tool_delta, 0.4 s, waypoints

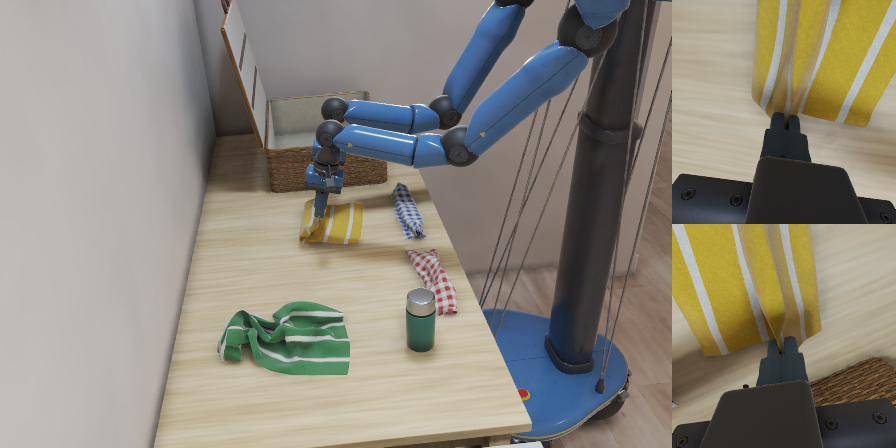R -82 829 1606, -19 98 1, -98 -19 6, 3. L -93 829 1444, -20 98 2, 98 20 -7, 3. Base. Camera 926, -3 52 86, 100 6 0

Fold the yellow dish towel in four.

R500452526515500500497 L500548526485500500498 B500500500
